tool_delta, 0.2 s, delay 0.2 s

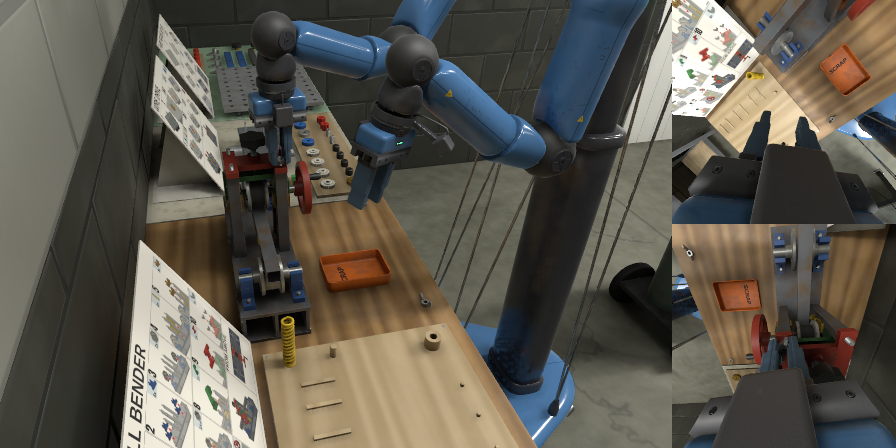R -101 467 922, 0 100 0, -93 0 -36, 15. L 54 452 753, -25 97 -6, 61 21 76, 38. Base. Camera 758, 1 56 83, 100 -1 0

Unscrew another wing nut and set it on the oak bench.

R500500494500500421485 L500500500 B500500500
